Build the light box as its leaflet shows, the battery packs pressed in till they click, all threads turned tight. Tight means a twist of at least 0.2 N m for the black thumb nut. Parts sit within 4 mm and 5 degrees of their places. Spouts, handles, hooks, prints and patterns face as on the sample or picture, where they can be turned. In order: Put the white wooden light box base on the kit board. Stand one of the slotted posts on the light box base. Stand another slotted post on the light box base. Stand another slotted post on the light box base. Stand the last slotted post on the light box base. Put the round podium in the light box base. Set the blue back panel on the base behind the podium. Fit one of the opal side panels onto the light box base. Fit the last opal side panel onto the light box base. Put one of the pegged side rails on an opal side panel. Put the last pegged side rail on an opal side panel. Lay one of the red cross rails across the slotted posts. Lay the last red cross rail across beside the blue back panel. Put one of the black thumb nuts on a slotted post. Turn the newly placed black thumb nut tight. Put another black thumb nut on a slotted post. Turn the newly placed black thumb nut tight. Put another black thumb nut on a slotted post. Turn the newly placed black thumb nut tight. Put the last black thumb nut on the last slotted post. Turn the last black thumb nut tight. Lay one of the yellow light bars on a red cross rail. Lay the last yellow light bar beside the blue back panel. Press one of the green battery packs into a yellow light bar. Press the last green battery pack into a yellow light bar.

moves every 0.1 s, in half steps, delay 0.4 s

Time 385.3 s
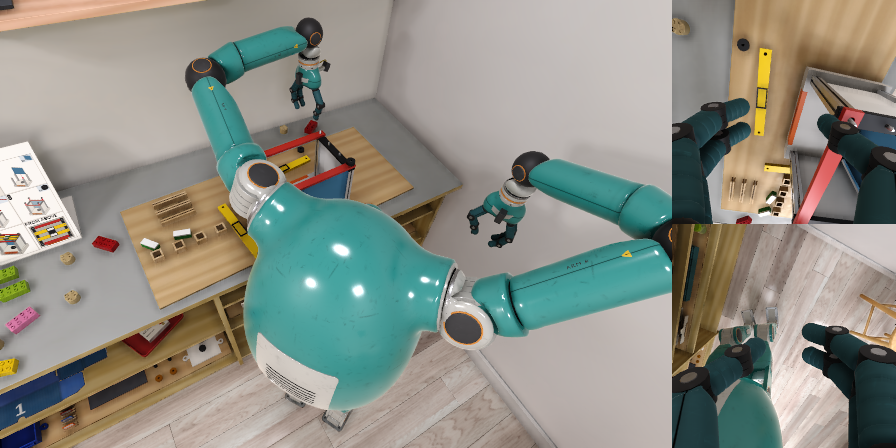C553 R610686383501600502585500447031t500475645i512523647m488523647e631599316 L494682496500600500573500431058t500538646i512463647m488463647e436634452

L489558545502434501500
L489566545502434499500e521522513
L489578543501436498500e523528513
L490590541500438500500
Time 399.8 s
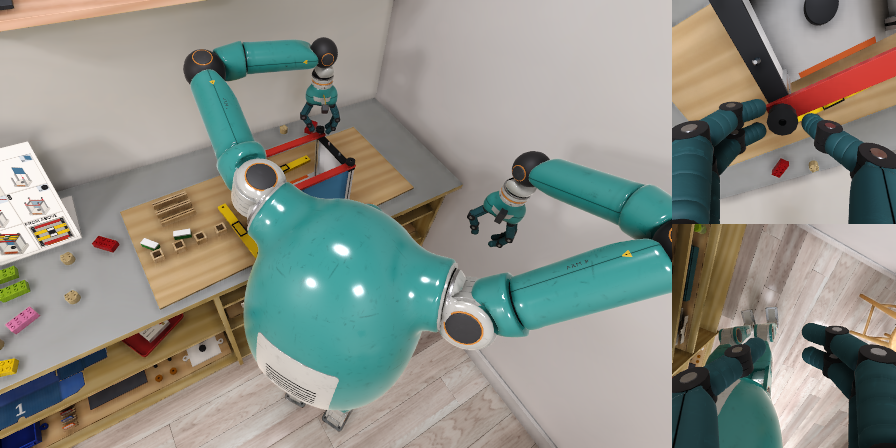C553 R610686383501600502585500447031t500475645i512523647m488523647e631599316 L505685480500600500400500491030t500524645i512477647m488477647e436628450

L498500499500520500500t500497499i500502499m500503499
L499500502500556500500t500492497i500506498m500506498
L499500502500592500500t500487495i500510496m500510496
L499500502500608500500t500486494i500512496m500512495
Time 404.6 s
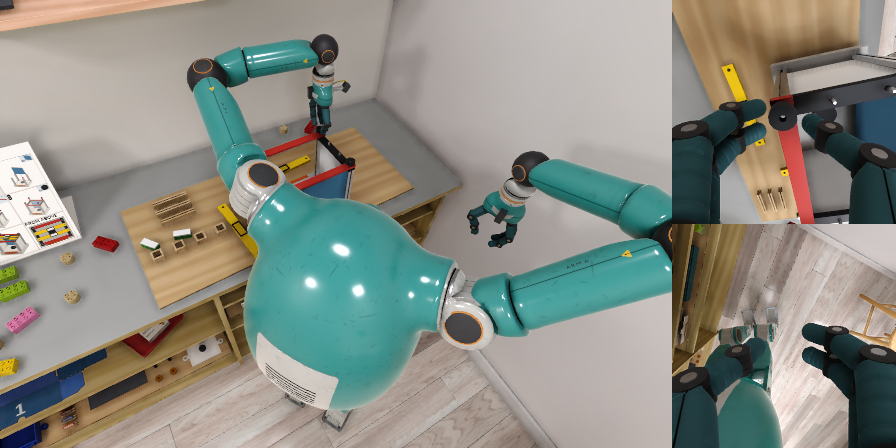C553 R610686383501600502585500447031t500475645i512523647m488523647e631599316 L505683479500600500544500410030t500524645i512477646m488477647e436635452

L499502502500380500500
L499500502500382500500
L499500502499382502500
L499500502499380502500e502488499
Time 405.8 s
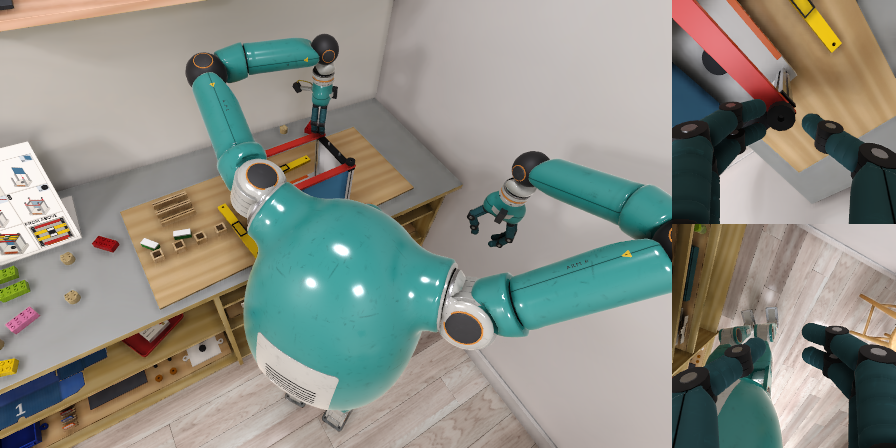C553 R610686383501600502585500447031t500475645i512523647m488523647e631599315 L505683480500600500507500600030t500524645i512477646m488477647e436631451

L499510498500380500500
L499508498502380501500e499492498
L499506498500390500500e501486496
L500504500500430500500
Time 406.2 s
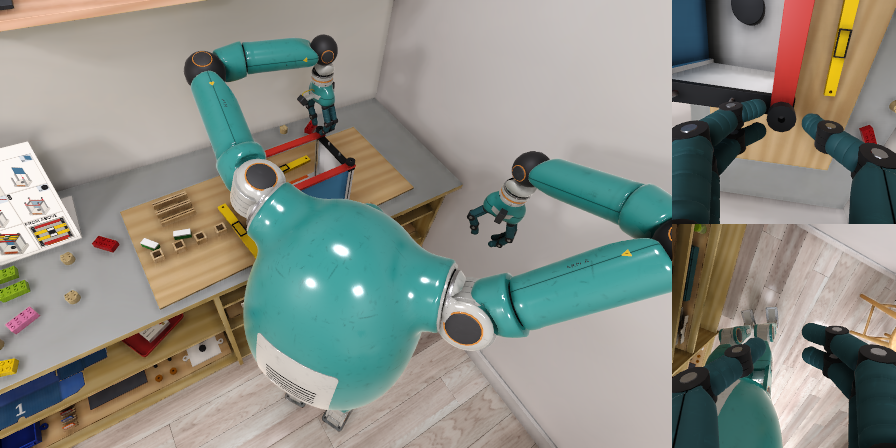C553 R610686383501600502585500447031t500475645i512523647m488523647e630599316 L504684480500600500428500569030t500524645i512477646m488477647e436629450

L499498502500474500500
L500502500
hold
Lt500497501i500504500m500505500
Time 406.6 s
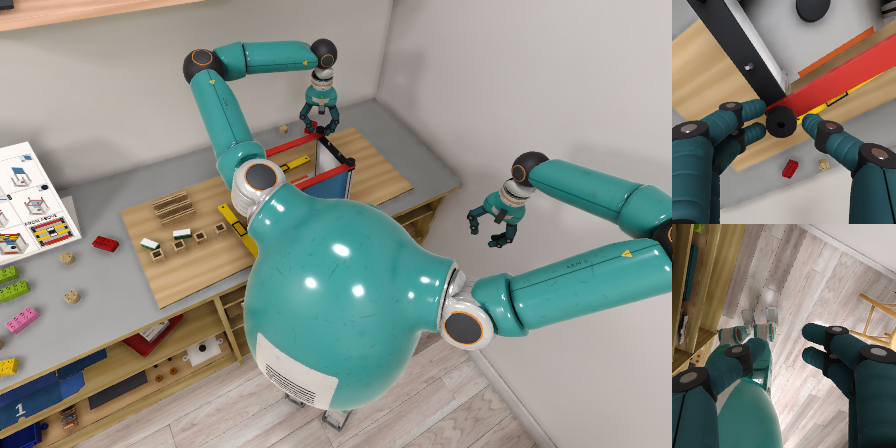C553 R610686383501600502585500447031t500475645i512523647m488523647e631599316 L504686479500600500400500502030t500524645i512477646m488477647e436628450

L500500500500502500500t500496501
L500500500500504500500i500505500m500505500
L500500500500510500500t500495500i500505500m500505500
L500500500500522500500t500497499i500501500m500502499
L499500502500556500500t500492497i500505498m500506498
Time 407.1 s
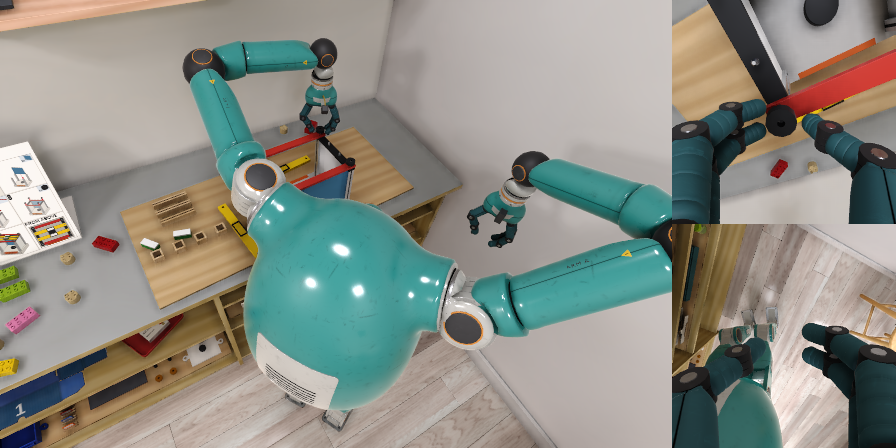C553 R610686383501600502585500447031t500475645i512523647m488523647e630599316 L504686479500600500400500490029t500524645i512477646m488477647e436627450

L499500502500590500500t500486494i500510496m500510496
L499500502500608500500t500485494i500512496m500511496
L502500501500614500500t500490496i500509497m500509497
L502500501501614498500t500490496i500510497m500510497
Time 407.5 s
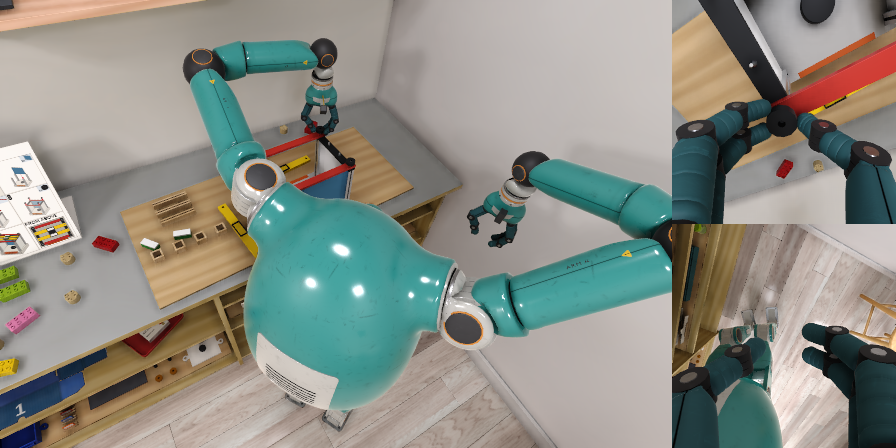C553 R610686383501600502585500447031t500475645i512523647m488523647e630599316 L504686479500600500400500499020t500519646i512481647m488482647e436628450

L502500501501614498500t500489496
L500498500500614500500i500510497e502500501
L500500500500612500500
L500500500500612500500t500487495i500511496m500511496
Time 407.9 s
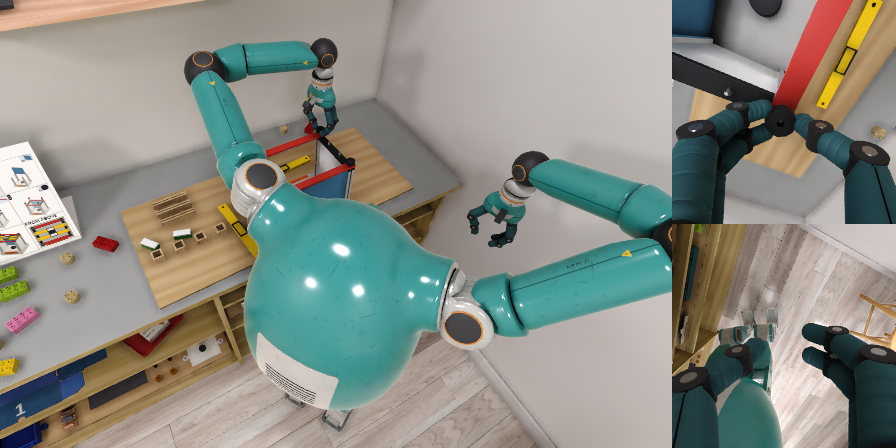C553 R610686383501600502585500447031t500475645i512523647m488523647e630599316 L505686480500600500425500566016t500516644i512482646m488484646e436630450

L500500500500614500500t500486494i500512496m500512496
L500500500500614500500t500485493i500513495m500513495
L500500500501612498500t500484493i500514495
L500500500501614498500m500513495e498500499
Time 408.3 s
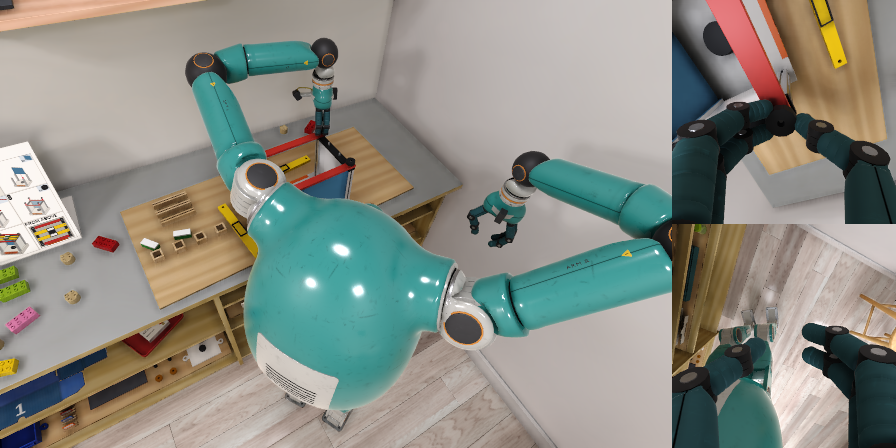C553 R610686383501600502585500447031t500475645i512523647m488523647e630599315 L505686480500600500488500599016t500517645i512483646m488484646e436631451

L500500500502614499500
L500500500502614501500
L498500499500612500500
L498500499500612500500
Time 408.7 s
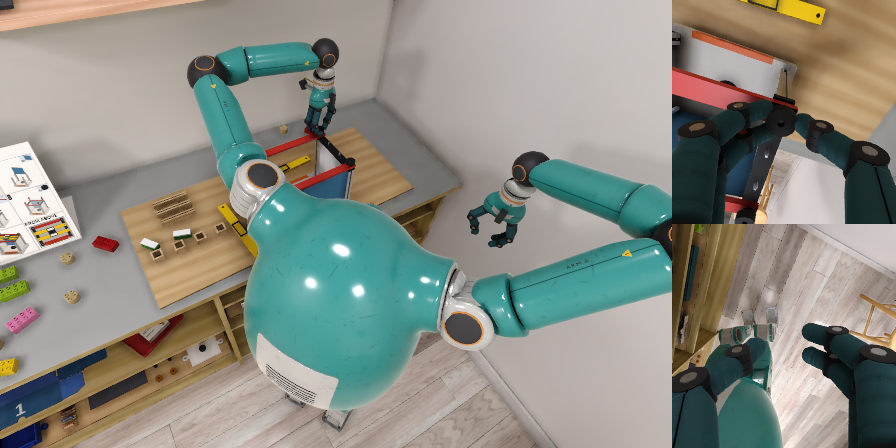C553 R610686383501600502585501447031t500475645i512523647m488523647e630599316 L505686480500600499572501569015t500516644i512483646m488484646e437633452

L498500499501614498500
L500500500501614498500e498502499
L500500500501614498500
L500500500500614500500
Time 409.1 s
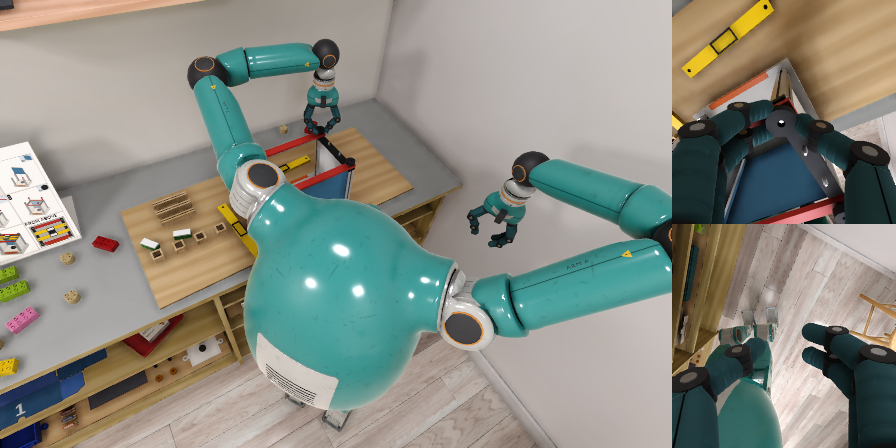C553 R610686383501600502585500447031t500475645i512523647m488523647e630599316 L505686479499600500600500493015t500516645i512483646m488485646e437634452

L498500501500614500500
L499500502500614500500
L499500502501612498500e498500499
L499500502501612498500
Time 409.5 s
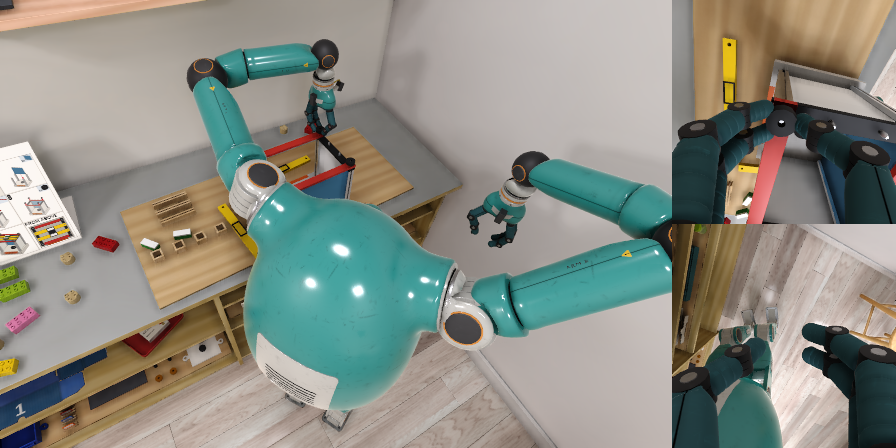C553 R610686383501600502585500447031t500475645i512523647m488523647e630599316 L505686479500600500562500421015t500516645i512483646m488485646e436635452

L499500502500614500500
L499500502500614500500
L499500502500606500500
L500500500500568500500
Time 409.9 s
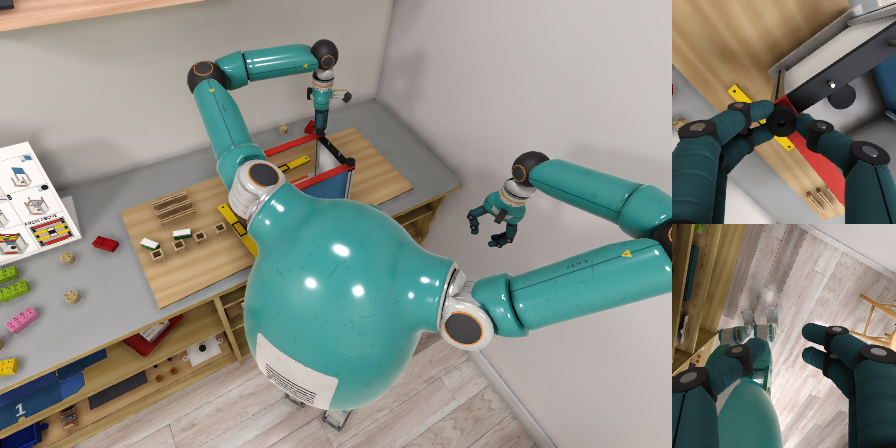C553 R610686383501600502585500447031t500475645i512523647m488523647e630599316 L505686479500600500484500401015t500517645i512483646m488485646e436636452

hold
hold
hold
L500500500500498500500t500492497i500507498m500507498
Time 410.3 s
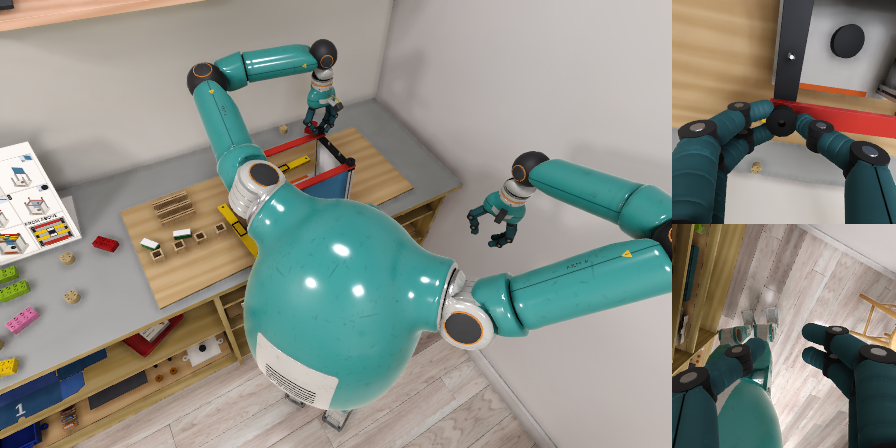C553 R610686383501600502585500447031t500475645i512523647m488523647e631599316 L504686479500600500417500444015t500517645i512483646m488485646e435638452

L500500500500490500500t500501500i500501500m500501500
L500498500500472500500t500501500i500499500m500499500
L501496498498452501500t500502500i500497500m500497500
L501492498498422501500t500503500i500496500m500496500e502488499
L502490501500396500500t500505500i500495500m500494500e501484496
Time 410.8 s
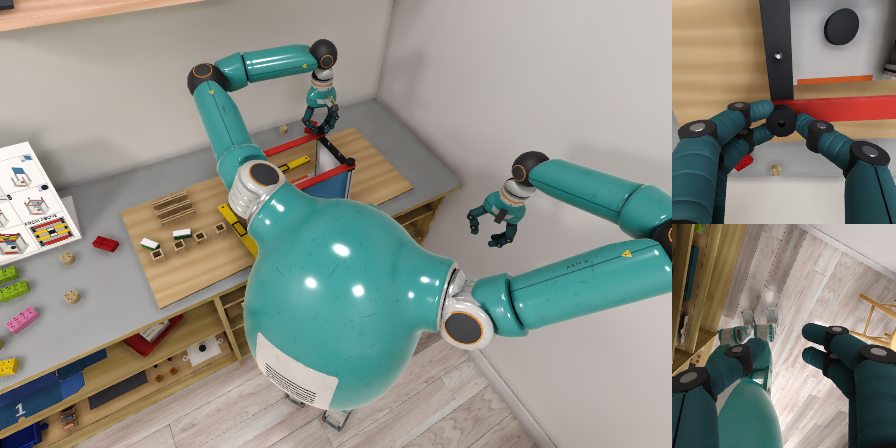C553 R610686383501600502585500447031t500475645i512523647m488523647e631599316 L504686479500600500412500453015t500517645i512483646m488485646e435638452

L502490501502384501500t500505500i500495500m500495500e499484496
L502492499499382502500t500503500i500498500
L502496499499382502500i500499500
L502496501500382500500
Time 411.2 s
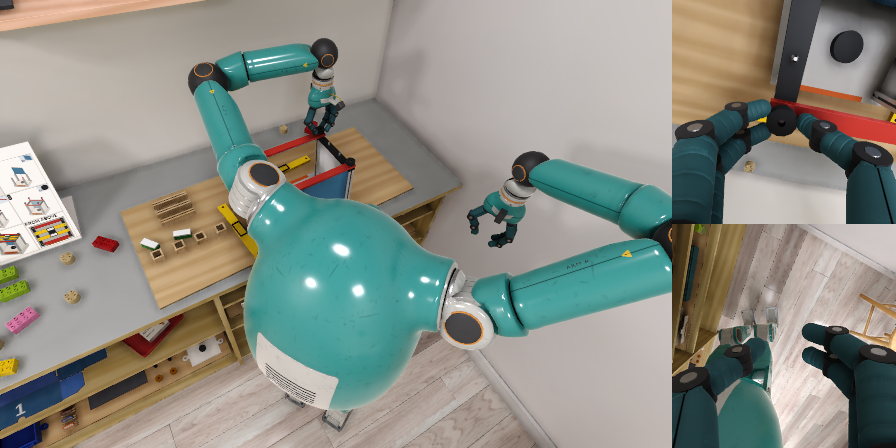C553 R610686383501600502585500447031t500475645i512523647m488523647e631599316 L505685479500600499433499425022t500520645i512480646m488481647e436637452

L500498500500382500500
L500500500499380502500
L501500502499380502500e502490499
L501500502500382500500
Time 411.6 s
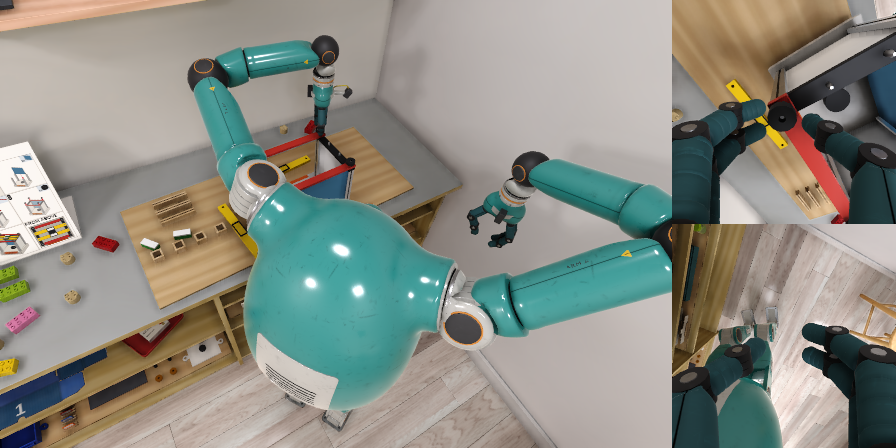C553 R610686383501600502585500447031t500475645i512523647m488523647e630599316 L505684479499600499513500401030t500524645i512477646m488477647e436635452

L501500502500382500500
L499502502499382502500
L499500502499382502500
L499498502499380502500e499486496
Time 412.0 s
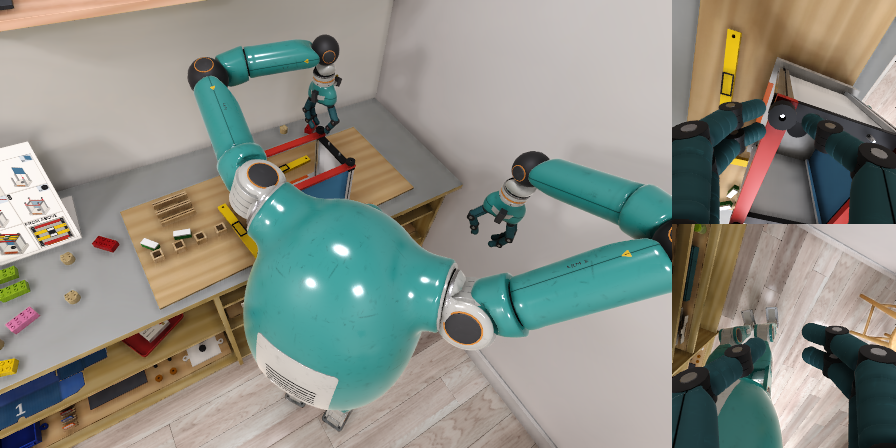C553 R610686383501600502585500447031t500475645i512523647m488523647e630599316 L505684479499600499584500447031t500524645i512477646m488476647e437633452

L499498502499380502500
L499498502502382501500
L498502501501382502500
L498502501499382502500
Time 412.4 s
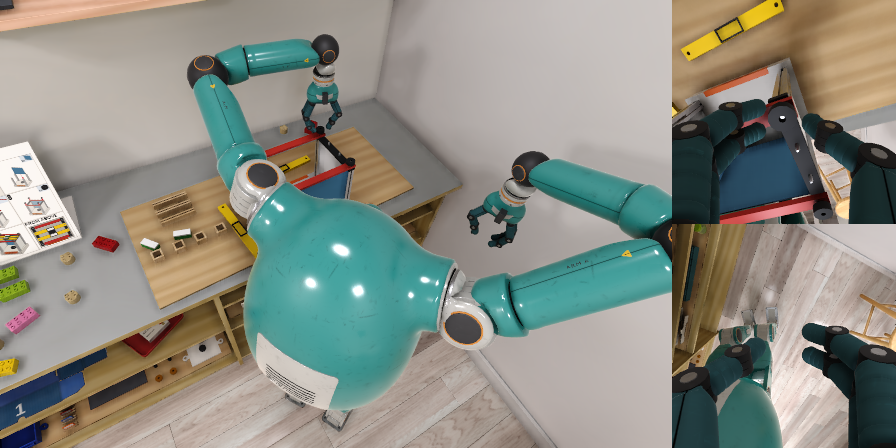C553 R610686383501600502585500447031t500475645i512523647m488523647e630599316 L505684480500600499596500530031t500524645i512477646m488476647e437632452

L498500499500382500500
L498498499500382500500
L498502499499380502500e499488496
L498506499499380502500
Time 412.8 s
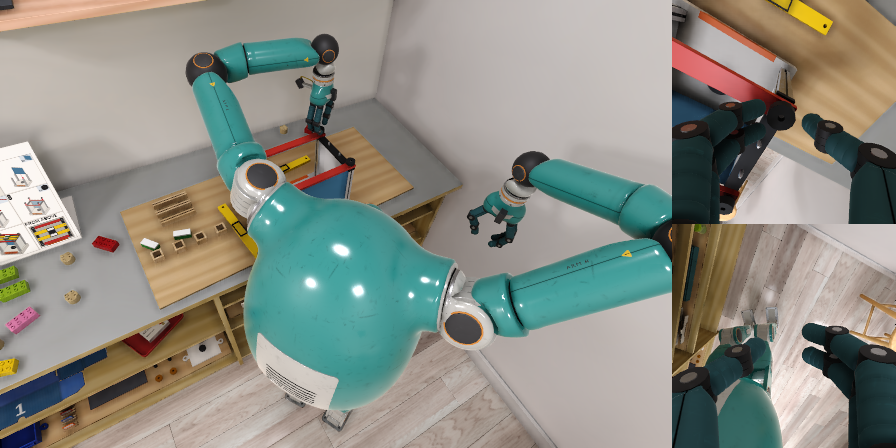C553 R610686383501600502585500447031t500475645i512523647m488523647e630599316 L505683480500600500539500592031t500524645i512477646m488476647e437630451

L498508499500382500500
L499508498500382500500
L499508498499382502500
L501506498499390502500
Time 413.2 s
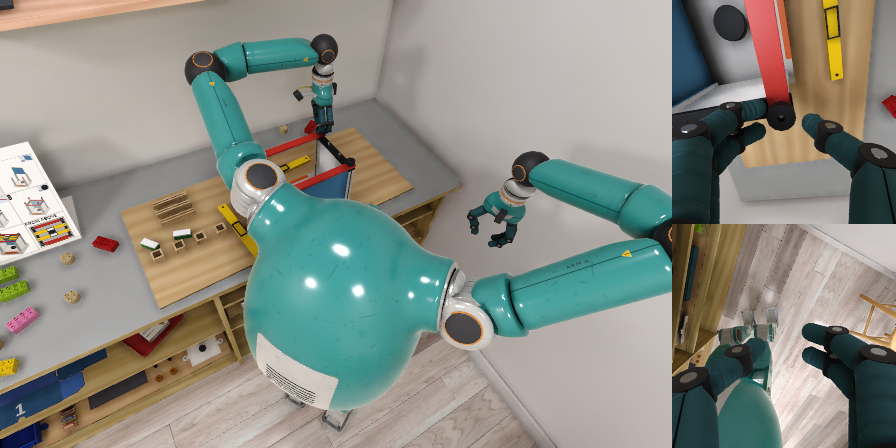C553 R610686383501600502585500447031t500475645i512523647m488523647e630599316 L505684480500600499454500589031t500524645i512477646m488476647e436629450

L501504498500430500500
L500502500500474500500
hold
L500500500500500500500
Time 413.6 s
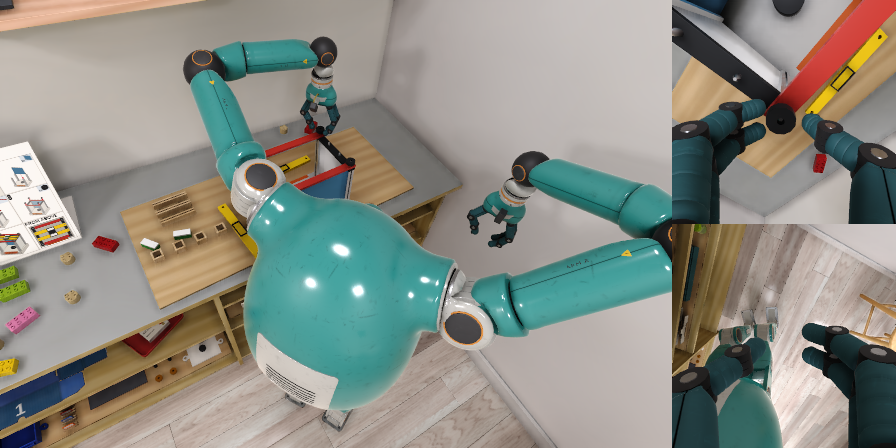C553 R610686383501600502585500447031t500475645i512523647m488523647e630599316 L504685480500600500402500522031t500524645i512477646m488476647e436628450

hold
Lt500497500i500504500m500504500
L500500500500502500500t500496500i500505500m500505500
L500502500500506500500t500496500m500505500e501494498
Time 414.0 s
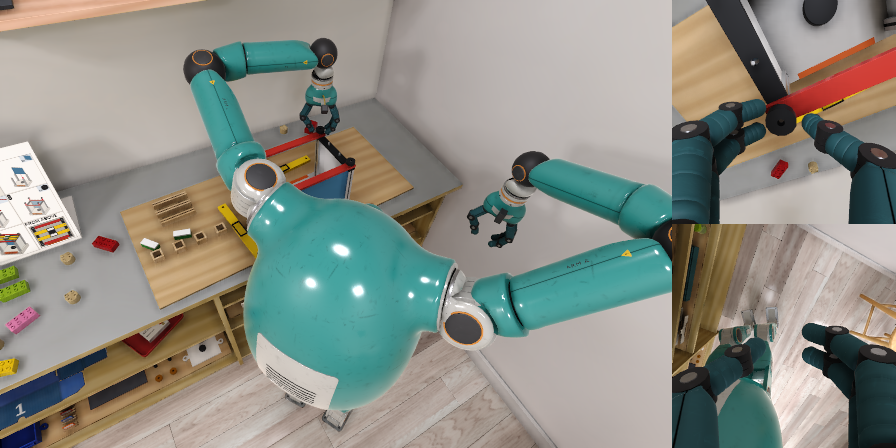C553 R610686383501600502585500447031t500475645i512523647m488523647e630599316 L504686479500600500400500491031t500524645i512477646m488476647e436628450

L500502500500510500500t500496500i500505500m500505500
L500500500500520500500t500498500i500501500m500501500
L499500502500556500500t500497499i500503499m500503499
L499500502500592500500t500491496i500508497m500507497
L499500502500608500500t500488495i500510496m500509496
L502500501500612500500i500510496m500509496
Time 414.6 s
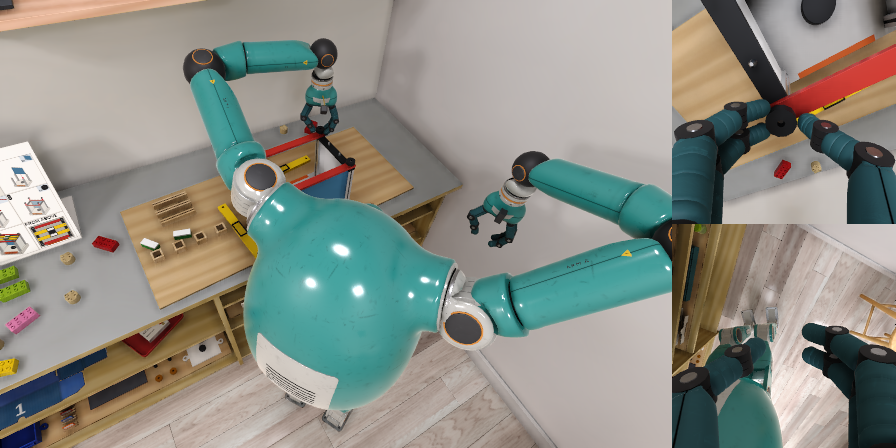C553 R610686383501600502585500447031t500475645i512523647m488523647e630599316 L504686479500600500400500495022t500520645i512481647m488481647e436627450

L502498501501614498500t500489496i500511497m500510497e498500499
L500498500501614498500
L500498500500612500500t500490497i500509498m500508498
L502500501500612500500t500489496i500510497m500509497
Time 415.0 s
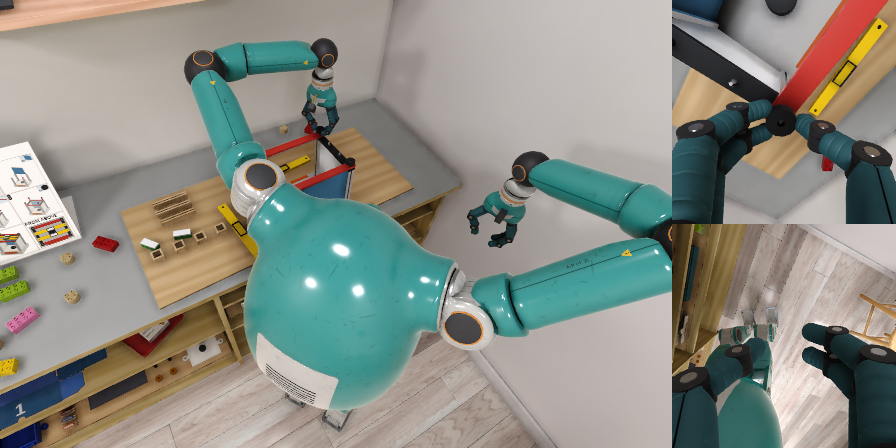C553 R610686383501600502585500447031t500475645i512523647m488523647e630599316 L504686480500600500409500541017t500517644i512482646m488483646e436629450

L500500500500614500500t500487495i500511496m500511496
L500500500501614498500t500490496i500509497m500509497
L500500500501612498500t500489496i500510497e498502499
L500500500502612499500t500487495i500511496m500511496
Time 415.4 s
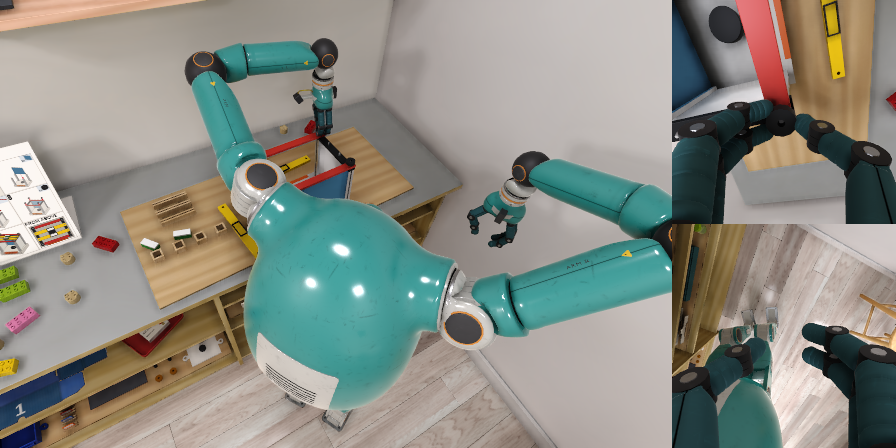C553 R610686383501600502585500447031t500475645i512523647m488523647e630599316 L505686480500600500478500598016t500517644i512483646m488484646e436630451

L500500500502614501500t500489496i500510497m500509497
L500500500500614500500t500487495i500511496m500511496
L500500500500614500500t500485493i500512495m500512495
L500500500501614498500t500484493i500513495m500513495e498502499
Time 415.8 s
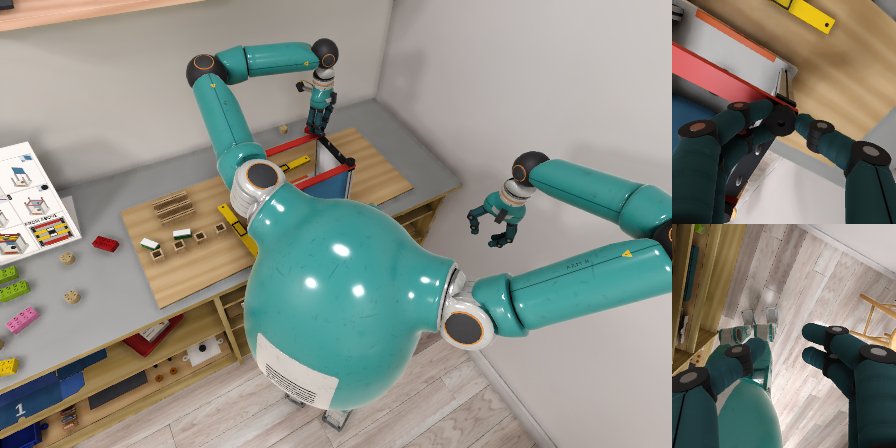C553 R610686383501600502585500447031t500475645i512523647m488523647e630599316 L505686480500600500557500582016t500517644i512483646m488484646e436632451

L500500500501612498500
L500500500500612500500
L500500500500614500500
L500500500501614498500
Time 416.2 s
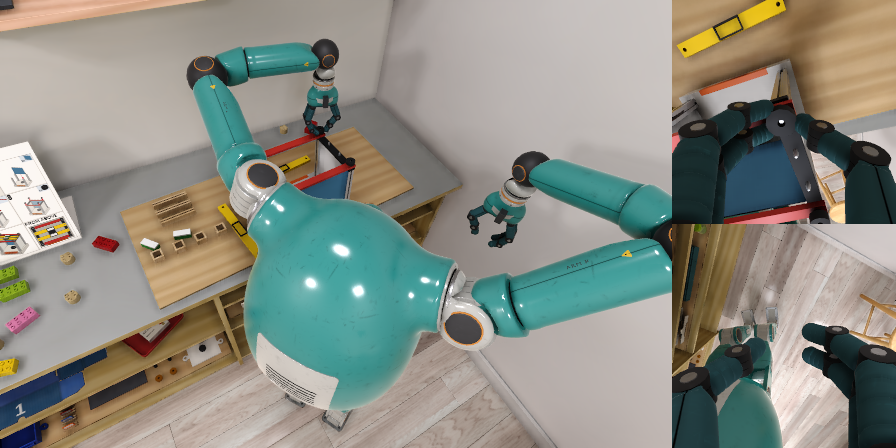C553 R610686383501600502585501447031t500475645i512523647m488523647e630599316 L505686479500600500599500513016t500517644i512483646m488484646e436633452

L498500499501612498500e496500499
L500500500500612500500
L499500502500614500500t500487494i500511496m500510496
L499500502501614498500t500490496i500508497m500508497
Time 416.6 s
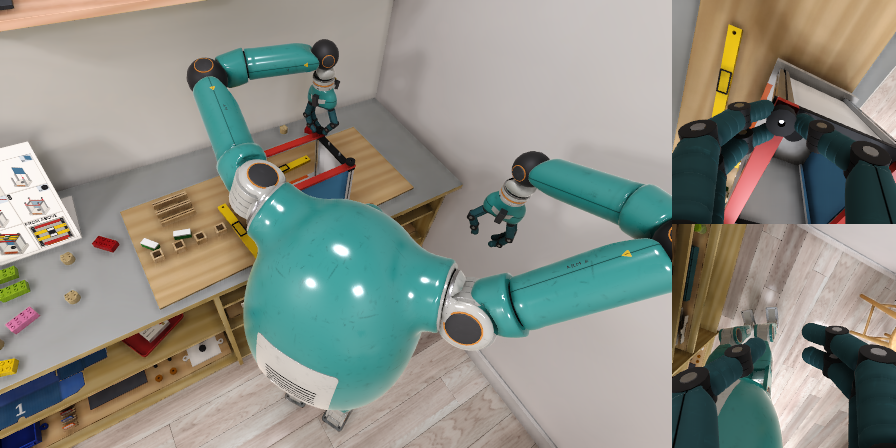C553 R610686383501600502585500447031t500475645i512523647m488523647e630599316 L505686479500600500583500444015t500517644i512484646m488485646e436634452

L499500502501614498500t500488495i500510496m500509496
L500500500500614500500t500486494i500511496m500510496e500502500
L500500500500612500500t500487495i500510497m500509497
L499500502500604500500t500490496i500508497m500507497
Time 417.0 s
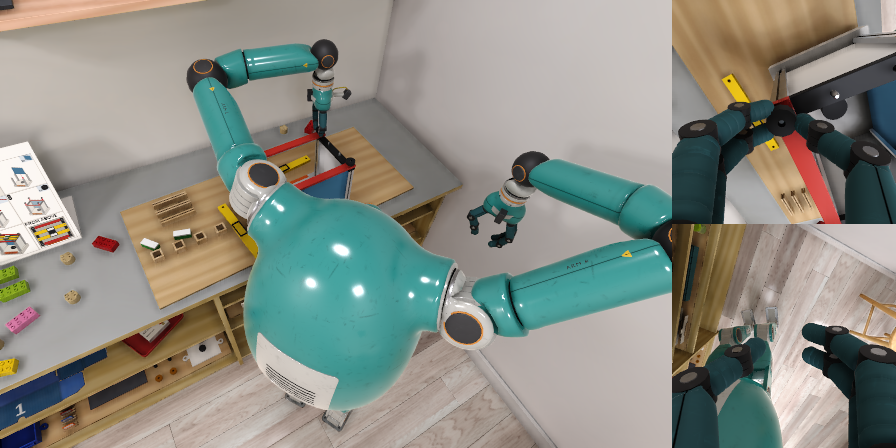C553 R610686383501600502585500447031t500475645i512523647m488523647e631599316 L505686479500600500515500401015t500517644i512484646m488485646e436635452

L500500500500568500500
hold
hold
L500500500500500500500
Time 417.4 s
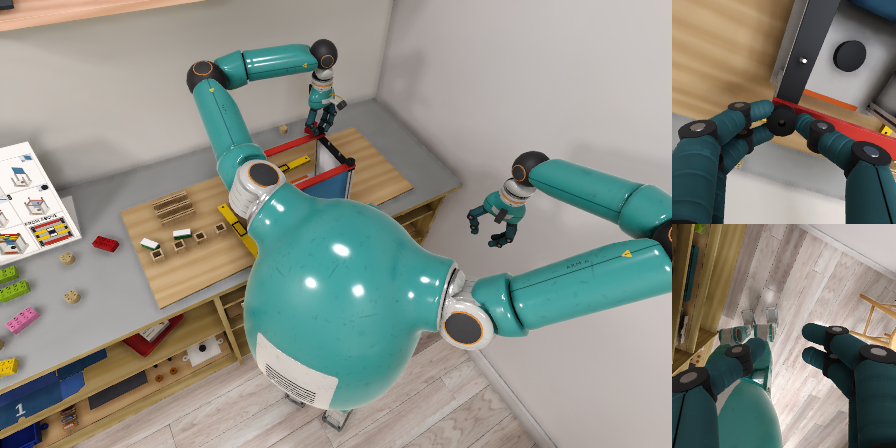C553 R610686383501600502585500447031t500475645i512523647m488523647e630599315 L504686479500600500429500430016t500517644i512484646m488485646e435636452

hold
Lt500492497i500506498m500506498
L500500500500498500500t500497499i500502499m500502499
L500498500500490500500t500501500i500499500m500499500
L501498498500472500500t500502500i500498500m500498500
L501496498500452500500t500503500i500497500m500497500
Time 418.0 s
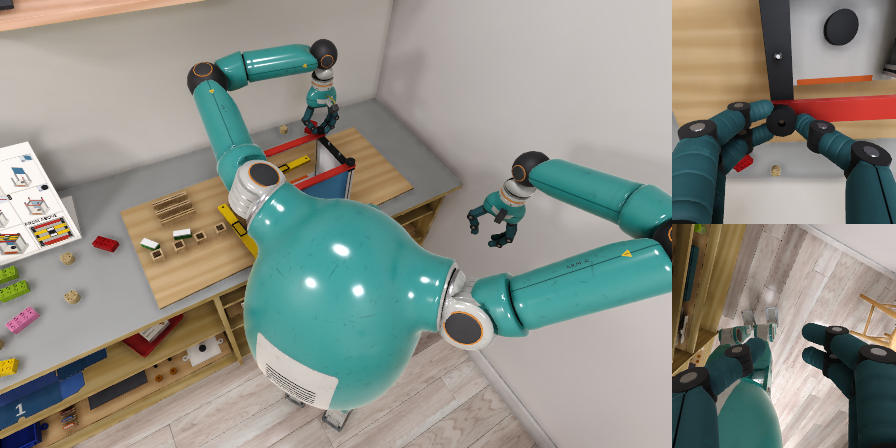C553 R610686383501600502585500447031t500475645i512523647m488523647e630599316 L504686479500600500411500454016t500517644i512483646m488484646e436637452

L501492498500422500500t500503500i500496500m500497500
L502490501500396500500t500503500e501486498
L502492501500384500500m500498500e501484496
L502492501500382500500t500502500i500498500m500497500
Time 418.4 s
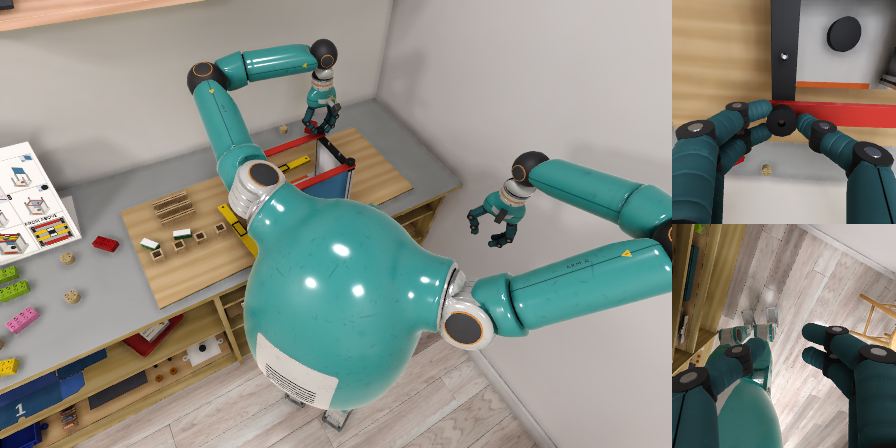C553 R610686383501600502585500447031t500475645i512523647m488523647e630599316 L504686479500600500419500442020t500519645i512481646m488482646e435637452

L502492501500382500500
L502500501498380499500t500502501m500498501
L502500501500382500500
L502500501500382500500
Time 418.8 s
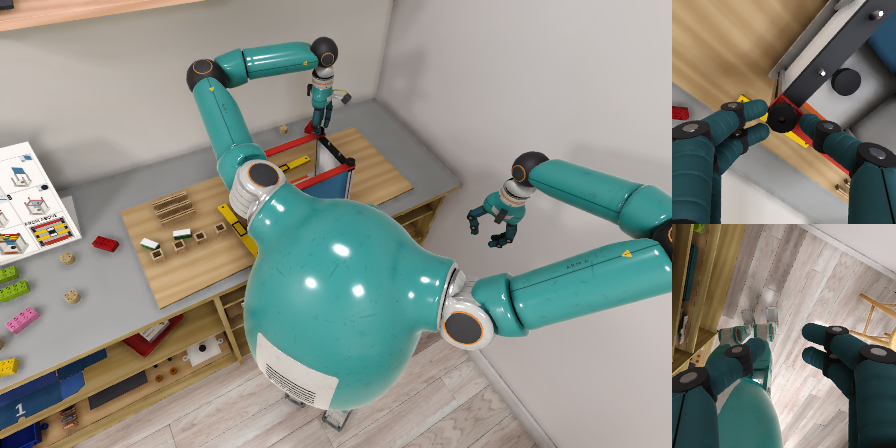C553 R610686383501600502585500447031t500475645i512523647m488523647e631599316 L505684479500600500481500402026t500522645i512478646m488479646e436635452

L502500501500382500500e501488498
L500500500500380500500
L499498502500380500500
L499498502500382500500
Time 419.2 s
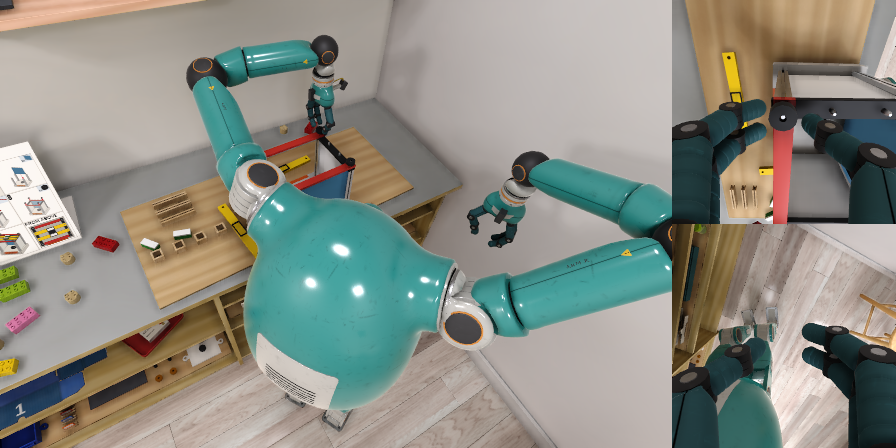C553 R610686383501600502585500447031t500475645i512523647m488523647e630599316 L505684479500600500562500422030t500524645i512477646m488477647e436634452

L499500502498382499500
L499500502498382499500e502490499
L499500504500380500500
L498500501499380502500
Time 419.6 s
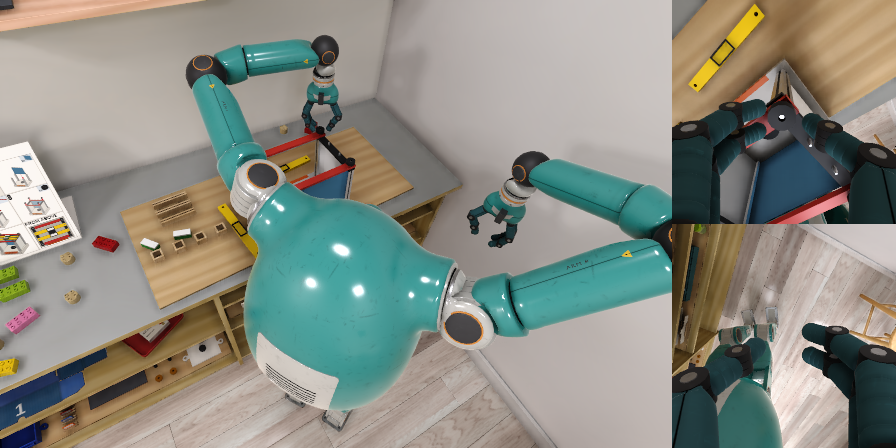C553 R610686383501600502585500447031t500475645i512523647m488523647e631599316 L505683480501600501600500498030t500524646i512477646m488477647e436632451

L498500499500382500500
L498500499500382500500
L498500501498382499500e501488496
L498500501498382499500
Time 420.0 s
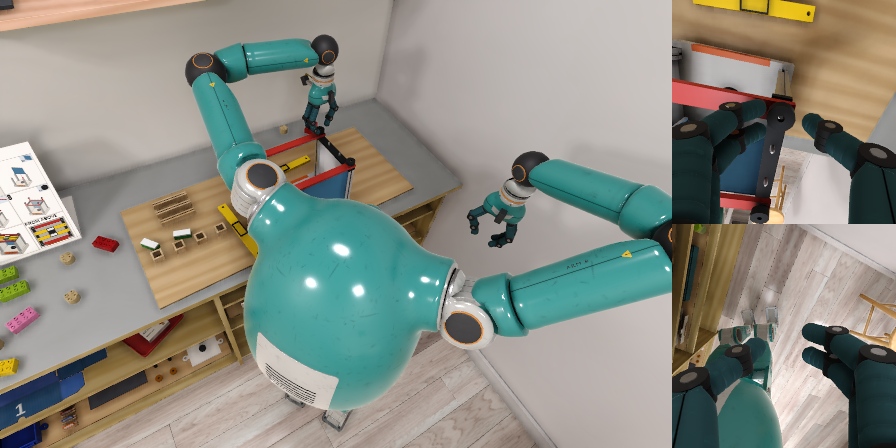C553 R610686383501600502585500447031t500475645i512523647m488523647e631600316 L505684480500600501566499575030t500524646i512477646m488477647e436631451

L498502499500382500500
L499506498499382502500
L499508498500380500500
L499508498500380500500
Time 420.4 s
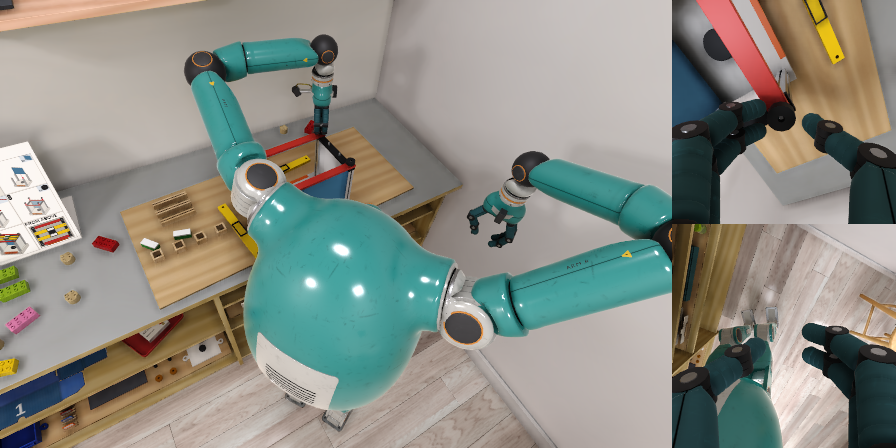C553 R610686383501600502585500447031t500475645i512523647m488523647e631599316 L505684480500600500485500599030t500524646i512477646m488477647e436629450

L498508499498382499500e497490495
L500506500498390499500
L500504500500430500500
L501502498500472500500
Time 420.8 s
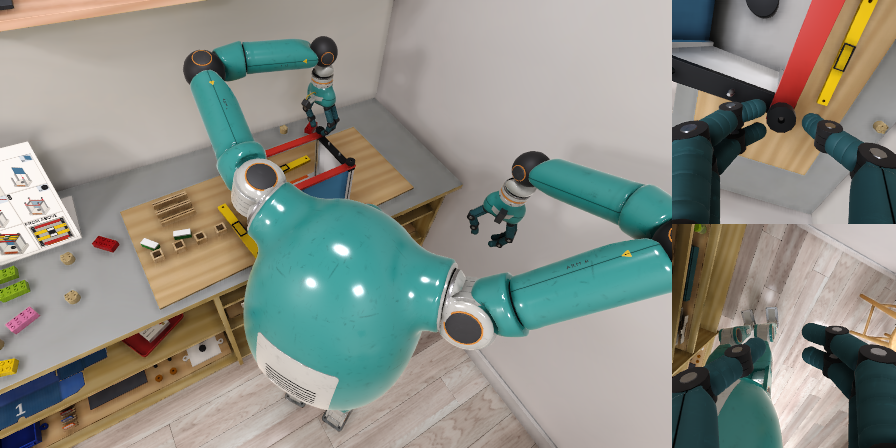C553 R610686383501600502585500447031t500475645i512523647m488523647e631599316 L504685480500600501414500552030t500524646i512477646m488477647e436628450

L500500500
hold
L500500500500502500500t500496500i500503500m500505500
L500500500500504500500t500495500i500504500
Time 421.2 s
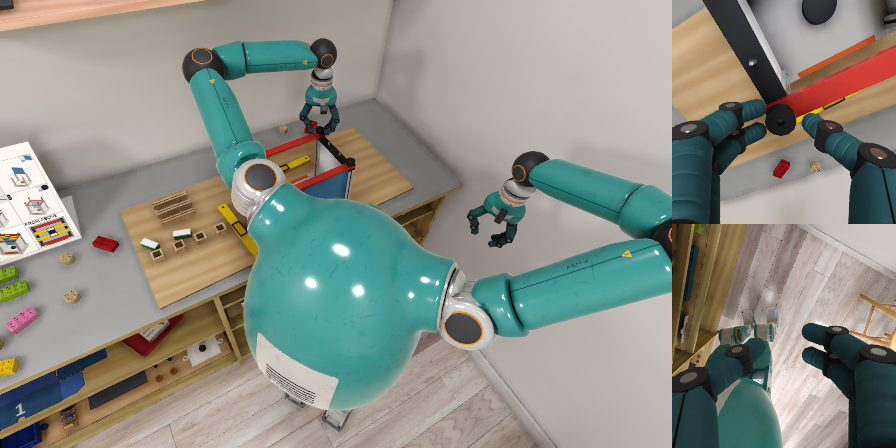C553 R610686383501600502585500447031t500475645i512523647m488523647e630599316 L504686479500600500400500491030t500524646i512477646m488477647e436627449

L500500500500506500500t500495500m500506500
L499502502500510500500t500495500i500504500m500504500
L499502502500520500500i500504500m500501500
L499500502500558500500t500497499i500502500m500504499
L499500502500598500500t500490496i500507498m500509497
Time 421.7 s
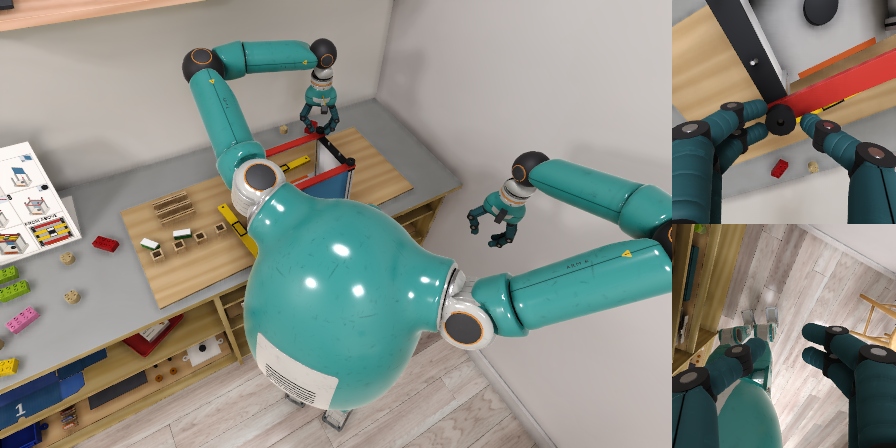C553 R610686383501600502585500447031t500475645i512523647m488523647e630599316 L504686479500600500400500491025t500522646i512479646m488480647e436627449

L501500502500616500500t500485493i500513495m500513495
L502500501500620500500t500489495i500511496m500509496
L500500500500620500500t500488495i500512496m500511496e500500500
L500498500500620500500
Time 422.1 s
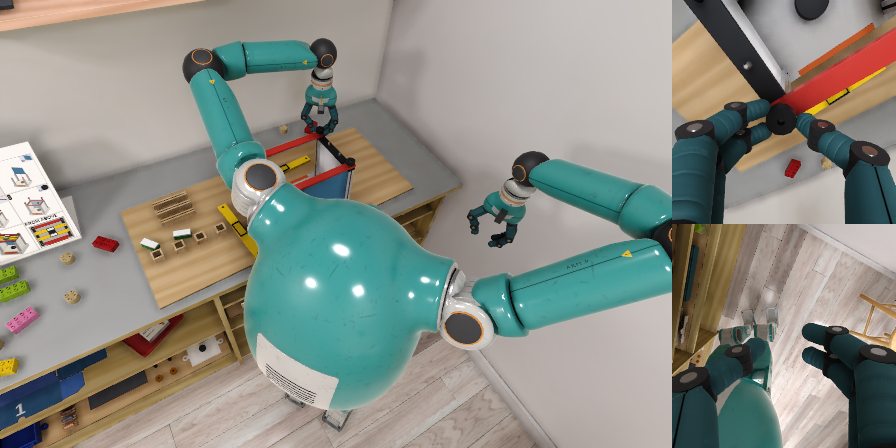C553 R610686383501600502585500447031t500475645i512523647m488523647e630599316 L504686480500600500401500513020t500518646i512480647m488482647e436628450

L500498500500622500500t500487495i500513496m500512496
L500500500501622498500t500485493i500514495m500513495
L500500500501620498500t500483493i500515495m500514495
L500498500502620501500
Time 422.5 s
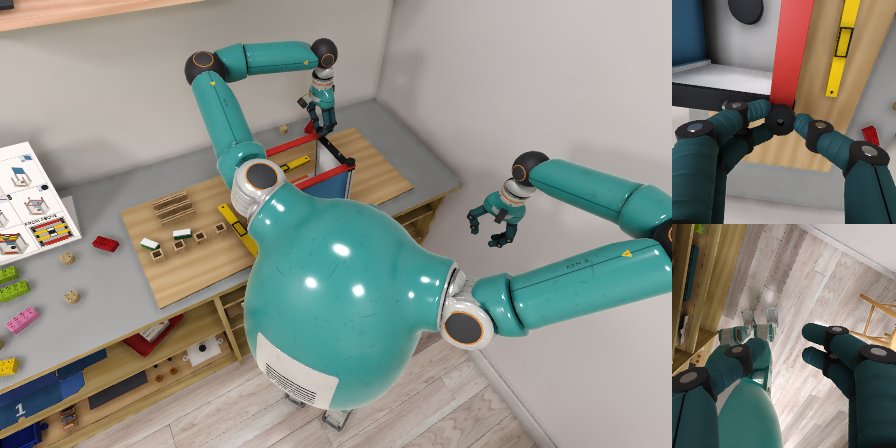C553 R610686383501600502585500447031t500475645i512523647m488523647e630599316 L505686480500600500445500584016t500516644i512481646m488484646e436629450

L500498500502620501500e500500500
L500498500500620500500
L498498501500622500500
L498500501501622498500t500485493i500513495m500513495
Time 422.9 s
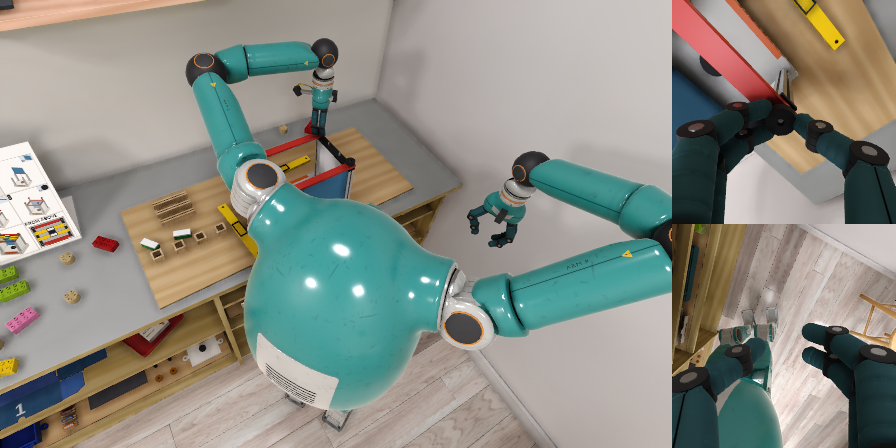C553 R610686383501600502585501447031t500475645i512523647m488523647e630599315 L505686480500600499530500595015t500516644i512482646m488485646e436631451

L498498501501620498500t500486494m500512496
L498498501500620500500i500512495m500511496e498502499
L499500502500620500500
L500498500501620498500i500511496
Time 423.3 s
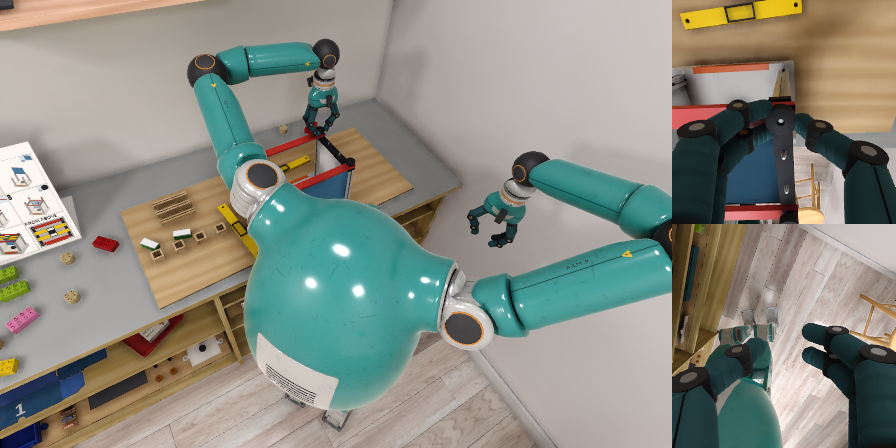C553 R610686383501600502585501447031t500475645i512523647m488523647e630599316 L506686479499600499593501537015t500516645i512482646m488485646e437632452

L500498500501622498500
L500498500501622498500
L500498500501622498500e498500499
L499498502500616500500
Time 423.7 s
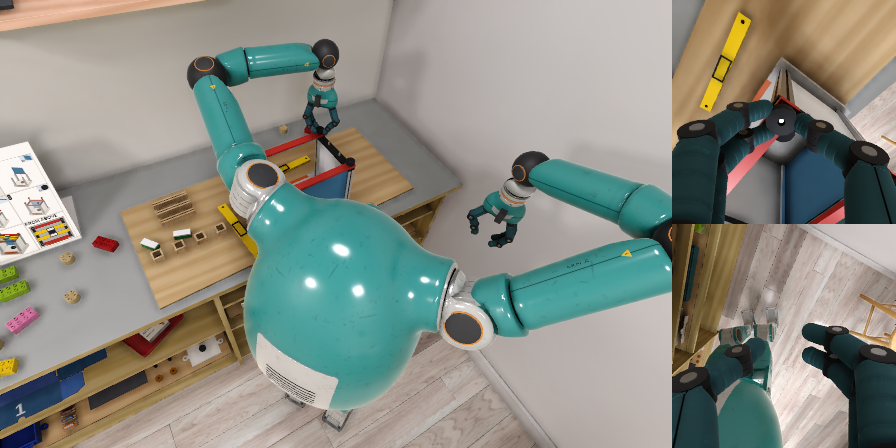C553 R610686383501600502585500447031t500475645i512523647m488523647e630599316 L505686479499600500588500452015t500516645i512483646m488485646e436633452

L499498502500598500500
L502498501501578498500
L502498501501568498500
L502498501500562500500
